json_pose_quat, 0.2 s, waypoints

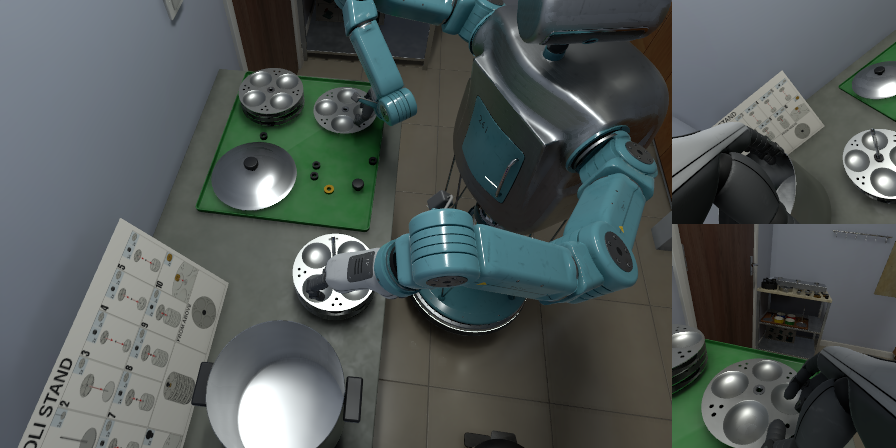R 360 -278 88, 43 -34 -84, -63 -78 0, 16, tips 17 25 107, 17 69 108, 6 44 74. L 603 301 369, -14 -3 -99, -88 45 11, 96, tips 15 12 123, 21 -106 124, 4 -106 125. Base. Camera 717 536 989, -17 -49 -86, -93 36 -2
{"right": {"position": [0.360, -0.278, 0.088], "rotation": [0.094, 0.904, -0.319, 0.270], "gripper": 0.016, "thumb": [0.017, 0.025, 0.107], "index": [0.017, 0.069, 0.108], "middle": [0.006, 0.044, 0.074]}, "left": {"position": [0.603, 0.301, 0.369], "rotation": [0.067, 0.522, -0.850, -0.023], "gripper": 0.096, "thumb": [0.015, 0.012, 0.123], "index": [0.021, -0.106, 0.124], "middle": [0.004, -0.106, 0.125]}, "base": [0.000, 0.000, 0.000]}

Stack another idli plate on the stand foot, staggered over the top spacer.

{"right": {"position": [0.342, -0.314, 0.073], "rotation": [0.113, 0.877, -0.386, 0.262], "thumb": [0.017, 0.025, 0.106]}, "left": {"position": [0.604, 0.301, 0.368]}}
